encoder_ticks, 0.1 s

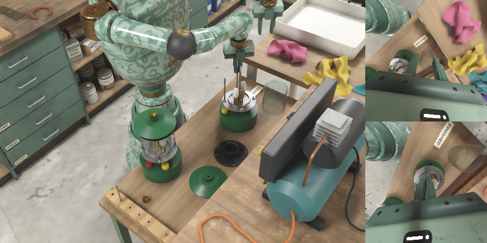R joints 93 -9 -102 80 -118 94 -73, 384 117 228, -1 0 -100, 71 70 0, 4. L joints 106 67 -102 122 125 -104 37, 390 303 307, 1 0 -100, 76 65 0, 35. Torso joints 390. Base. Camera 1049 -919 1209, -48 50 -72, 77 64 -6
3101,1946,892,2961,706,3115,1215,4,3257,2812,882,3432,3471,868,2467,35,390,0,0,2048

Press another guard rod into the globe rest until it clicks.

3100,1946,891,2958,707,3115,1214,19,3256,2812,882,3432,3471,868,2467,35,391,0,0,2048
